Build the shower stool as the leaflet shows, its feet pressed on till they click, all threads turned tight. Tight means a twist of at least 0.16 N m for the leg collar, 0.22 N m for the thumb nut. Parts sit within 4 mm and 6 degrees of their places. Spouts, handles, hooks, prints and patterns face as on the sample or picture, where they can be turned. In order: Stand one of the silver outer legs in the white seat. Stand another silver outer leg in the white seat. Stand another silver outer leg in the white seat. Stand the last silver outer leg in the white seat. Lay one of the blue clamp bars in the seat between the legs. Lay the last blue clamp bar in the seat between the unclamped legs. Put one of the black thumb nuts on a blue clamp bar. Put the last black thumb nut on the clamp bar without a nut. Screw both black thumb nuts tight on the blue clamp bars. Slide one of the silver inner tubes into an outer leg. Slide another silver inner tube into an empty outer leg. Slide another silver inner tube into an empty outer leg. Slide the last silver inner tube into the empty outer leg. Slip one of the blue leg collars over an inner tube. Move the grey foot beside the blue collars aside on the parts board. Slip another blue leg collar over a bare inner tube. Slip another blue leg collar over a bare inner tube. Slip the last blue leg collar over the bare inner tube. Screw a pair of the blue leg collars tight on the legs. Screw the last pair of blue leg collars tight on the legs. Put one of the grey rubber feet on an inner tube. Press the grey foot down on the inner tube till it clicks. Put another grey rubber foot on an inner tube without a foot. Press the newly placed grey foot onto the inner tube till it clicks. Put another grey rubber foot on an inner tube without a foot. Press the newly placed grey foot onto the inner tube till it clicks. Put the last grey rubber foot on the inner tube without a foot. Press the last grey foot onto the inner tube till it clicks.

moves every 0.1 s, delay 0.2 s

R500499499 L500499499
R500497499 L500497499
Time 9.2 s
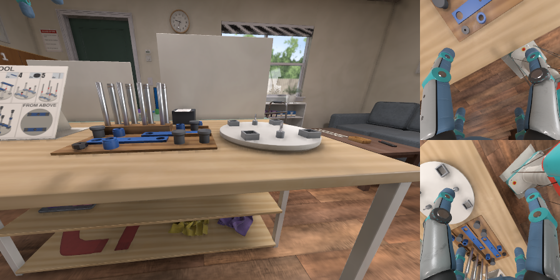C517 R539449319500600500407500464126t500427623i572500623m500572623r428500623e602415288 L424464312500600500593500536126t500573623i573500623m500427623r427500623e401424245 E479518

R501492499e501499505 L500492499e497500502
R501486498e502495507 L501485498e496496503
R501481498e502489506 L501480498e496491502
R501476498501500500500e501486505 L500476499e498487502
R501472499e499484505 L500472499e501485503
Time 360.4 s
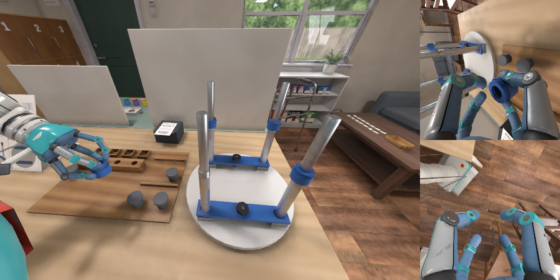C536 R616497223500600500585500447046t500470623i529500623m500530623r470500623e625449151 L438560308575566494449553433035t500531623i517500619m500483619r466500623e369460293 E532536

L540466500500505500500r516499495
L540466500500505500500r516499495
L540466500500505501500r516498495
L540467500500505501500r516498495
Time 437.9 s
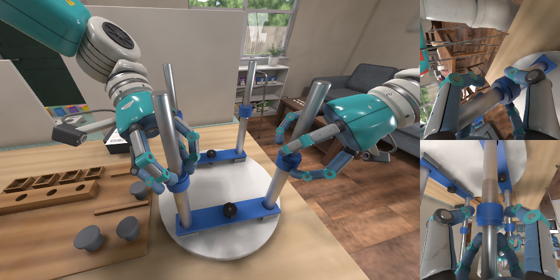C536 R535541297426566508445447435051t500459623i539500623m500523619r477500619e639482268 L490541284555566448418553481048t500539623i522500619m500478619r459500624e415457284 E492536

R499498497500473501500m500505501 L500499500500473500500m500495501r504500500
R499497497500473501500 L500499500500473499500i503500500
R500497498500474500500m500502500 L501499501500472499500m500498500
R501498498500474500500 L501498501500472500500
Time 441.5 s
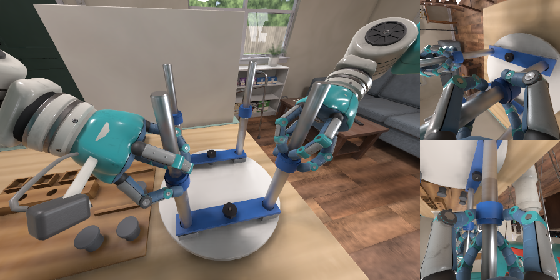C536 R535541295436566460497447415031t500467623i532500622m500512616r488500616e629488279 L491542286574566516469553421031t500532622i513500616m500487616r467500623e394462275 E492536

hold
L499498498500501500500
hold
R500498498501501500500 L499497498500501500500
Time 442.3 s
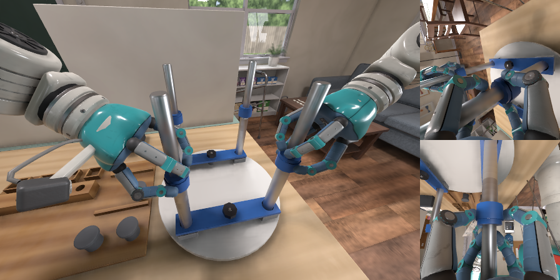C536 R535541296427566482472447420031t500467623i532500622m500512616r488500616e635485273 L491542286575566496450553432031t500531622i513500616m500487616r467500623e399457277 E492536

R500499500500519500500 L499498497500518500500e512498505
R501499500500518500500 L498498497500518500500
R500498500500512500500 L498498498500513501500
L499498498
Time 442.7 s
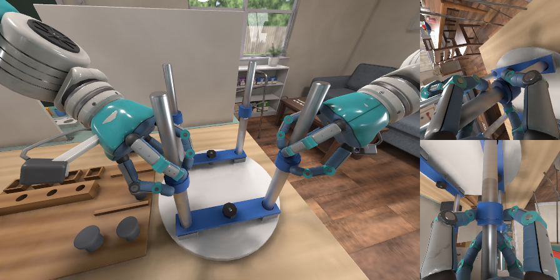C536 R534541297425566502452447431031t500468623i532500622m500512616r488500616e638481270 L490542285572566477434553447030t500531622i513500616m500487616r466500623e404455280 E492536

hold
L499498498500500500500
R500498499501501500500
R500499499501506500500 L499498498500506500500
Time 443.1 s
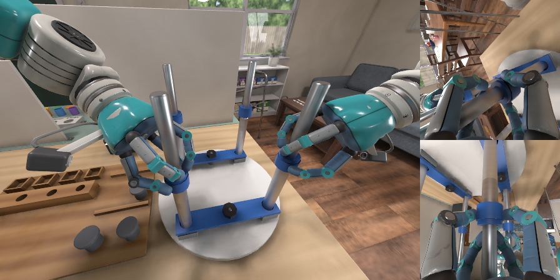C536 R534541297425566510445447436031t500468623i532500622m500512616r488500616e639481269 L490542285568566469428553455030t500531622i513500616m500487616r466500623e407454281 E492536

R500499499500512500500 L499498498500514500500
R500499499500515500500 L499498498500519501500
R500499500500516500500 L498498498500519501500
R501499500500512500500 L498498498499513501500
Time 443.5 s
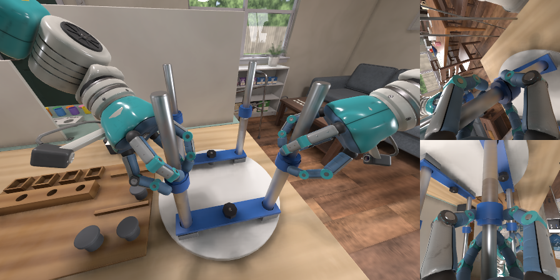C536 R534541297426566516439447441031t500468623i532500622m500512616r488500616e640484267 L490542284565566462425554462030t500531622i513500616m500487616r466500623e410455282 E492536

hold
hold
hold
L500499499500500500500
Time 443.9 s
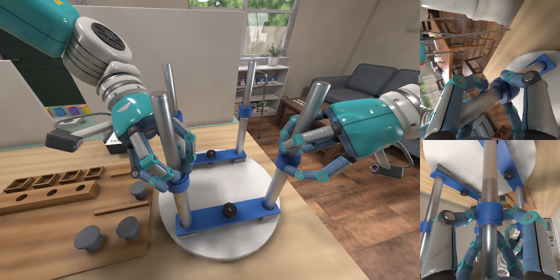C536 R535541298430566528431446452031t500468623i532500622m500512616r488500616e640491263 L490542284557566451418553477029t500530622i513500616m500487616r465500623e415455284 E492536

Lt500488496m500500501r525499492
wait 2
Rt500513496i482500495r500500501 L500498498t500489497r521499494
R500498499501499500500t500506498i492500498e500503498 L500498497500499500500t500495499r509500498
R500498499501498500500t500499500i501500500r499500500e500504497 Lt500501500m500499500r499500500
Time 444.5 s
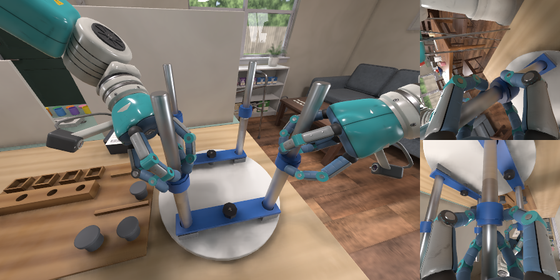C536 R535541298430566528431446452031t500468623i532500622m500512616r488500616e640491263 L490542284557566451419553477030t500530623i513500616m500487617r466500623e415456284 E492536

R500499499500496500500t500498500i501500500m500502500r498500499e499501500 L501499498499498500500t500502499i502500500m500498500r499500500
R500500498500488500500t500498500i502500500m500504501r497500500e499485509 L501499498499496500500t500503499i504500500m500496500r498500500
R500500498500480499500t500497500i503500500m500505501r495500501 L500499499500495500500t500504500i505500501m500495501r498500500
R500499499500476500500t500494500i508500500m500517504r483500504 L500499499500495500500t500508500i517500504m500483504r494500500
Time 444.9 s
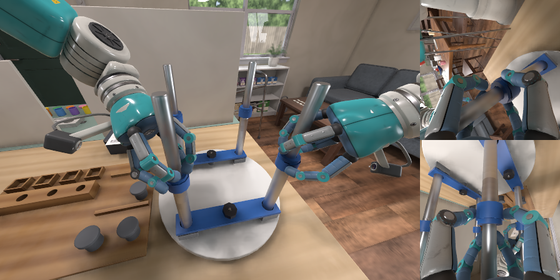C536 R535541298429565526432447449034t500465623i534500622m500513616r487500616e640492262 L490542284558566452419553475032t500532623i513500616m500487617r463500623e414455283 E492536

R500498499500476500500t500493500i506500500m500519505r481500505 L500499499500494500500t500505501i519500506m500481505r493500500
R500497498500476500500t500497500i502500501m500518505r482500505 L500499500500494500500i517500505m500483504
R499497497500473500500t500501500m500511503r489500503 L500499500500494500500i511500503m500489502r500500501
R499497497500472501500t500503500m500507501r493500502 L500499500500493500500i506500501m500494501r504500500
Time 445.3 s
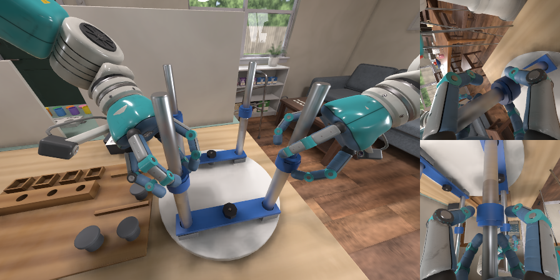C536 R535542297425566503451447431053t500460623i539500622m500526620r474500620e638481270 L490542284562566457421553469052t500539623i526500620m500473621r458500623e412455283 E492536

R499498498500471501500i499500500m500504501 L500498499500493500500i504500501m500496501r505500500
R500498498500471500500 L500498499500494500500
R501498498500472500500 L500499500500494500500
R501498498500472500500r499500500 L500499500500493500500
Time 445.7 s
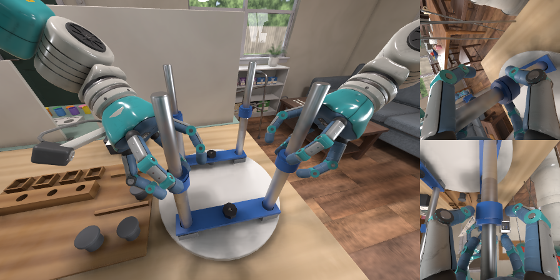C536 R535542296430566473482447417063t500461623i539500623m500537623r463500623e633486276 L490542284566566463425553461063t500539623i537500623m500463623r459500623e409455282 E492536

R501498498500472500500 L501499499500493500500r501500500
R501499498500472500500 L501498499500494500500
R501499499500472500500 L500498499500494500500
R501499499500477499500 L500498499500494500500
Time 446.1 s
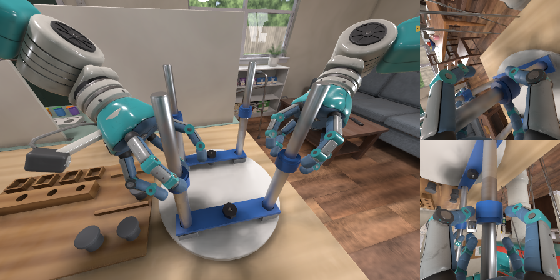C536 R535541295447566447518447417064t500461623i539500623m500539623r462500623e623490285 L490542284569566469429553454064t500539623i538500623m500462623r460500623e407454281 E492536

L500499499
R501499498501497500500
hold
R500499499500500500500
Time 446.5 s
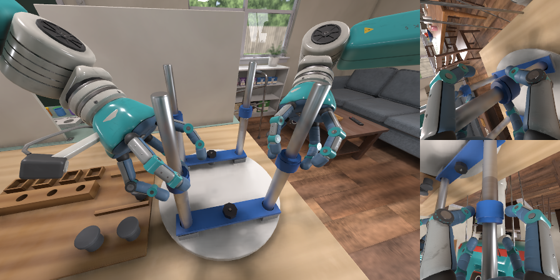C536 R536541294466566433542446427064t500461623i539500623m500539623r461500623e614491291 L490542285571566475432553449064t500539623i538500623m500462623r461500623e405454280 E492536

hold
hold
R500498499500501500500t500507500i492500500m500492500r507500500 L501499500500501500500t500492500i492500500m500508500r508500500
R499499499500502500500t500502500i498500500m500497500r502500500 Lt500498500i497500500m500502500r502500500
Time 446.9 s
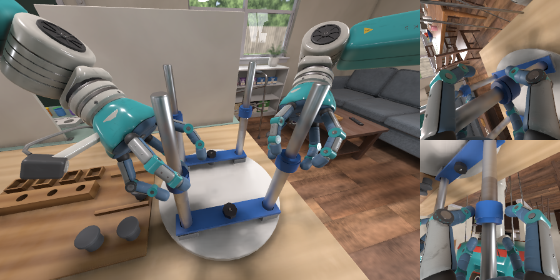C536 R536541294466566433542447427064t500461623i539500623m500539623r461500623e614491291 L490542285571566475432553449064t500539623i538500623m500462623r461500623e405454280 E492536

Rt500506499i490500498m500490498r510500498 L501499500500502500500t500493498i490500498m500510498r510500498
R500499499500503500500t500511497i484500495m500484495r516500495 L500499499500503500500t500490497i484500495m500516495r517500495
R500498499500509500500t500515496i479500493m500479493r521500493 L500498499500506500500t500485495i479500492m500521492r522500492
R500498499500514500500t500513496m500485495r515500495 L500498498500509500500t500487496i485500494m500515494r520500493
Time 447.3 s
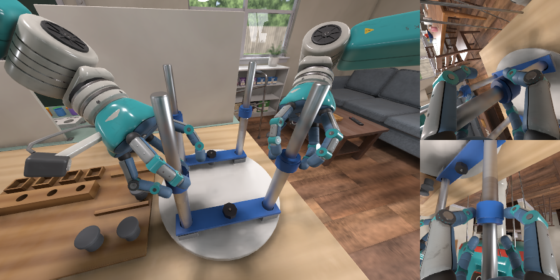C536 R536541294465566433541447426055t500465623i535500623m500534623r466500623e614491291 L490542285570566473432553450055t500535623i533500623m500466623r464500623e406455280 E492536

R499498499500517500500t500516495i477500492m500489496r511500496 L500498498501511500500t500484495i489500496m500511496r523500492
R499497499501518500500r505500499 L500498498501512500500i495500499m500505499r523500493
R500497499501518500500m500497499 L500497498500512500500m500503500
R500498499500516501500 L500497498500511500500t500486495i499500501m500501501
